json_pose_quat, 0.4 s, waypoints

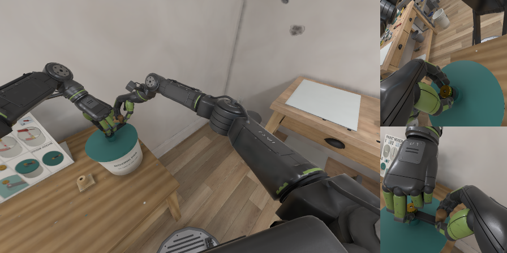R 591 156 233, -30 45 -84, 68 72 15, 15, tips 15 32 124, 25 62 125, 6 61 124, -10 43 56, -22 41 51. L 538 213 231, 0 0 -100, 59 81 0, 25, tips 15 -27 124, 24 -66 125, 6 -67 126, -10 -41 56, -22 -42 51. Base. Camera 105 -20 620, 67 -18 -72, -25 -97 0
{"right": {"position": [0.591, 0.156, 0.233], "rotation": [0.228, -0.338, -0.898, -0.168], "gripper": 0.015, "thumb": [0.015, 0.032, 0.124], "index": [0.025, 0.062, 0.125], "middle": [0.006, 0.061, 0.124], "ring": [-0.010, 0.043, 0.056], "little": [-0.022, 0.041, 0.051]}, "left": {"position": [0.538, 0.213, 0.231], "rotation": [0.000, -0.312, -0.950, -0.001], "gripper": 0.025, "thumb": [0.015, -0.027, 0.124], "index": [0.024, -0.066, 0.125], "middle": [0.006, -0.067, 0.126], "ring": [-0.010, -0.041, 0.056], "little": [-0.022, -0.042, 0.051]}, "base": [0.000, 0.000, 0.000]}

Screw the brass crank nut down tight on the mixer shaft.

{"right": {"position": [0.591, 0.157, 0.233], "gripper": 0.000, "thumb": [0.019, 0.061, 0.112], "index": [0.020, 0.044, 0.118], "middle": [0.006, 0.050, 0.119], "ring": [-0.011, 0.043, 0.055], "little": [-0.021, 0.041, 0.052]}, "left": {"position": [0.535, 0.216, 0.233], "rotation": [-0.002, 0.131, -0.991, 0.001], "gripper": 0.036, "thumb": [0.016, -0.022, 0.124], "index": [0.024, -0.073, 0.126], "middle": [0.006, -0.073, 0.126], "ring": [-0.010, -0.040, 0.064], "little": [-0.021, -0.040, 0.055]}, "base": [0.000, 0.000, -0.001]}
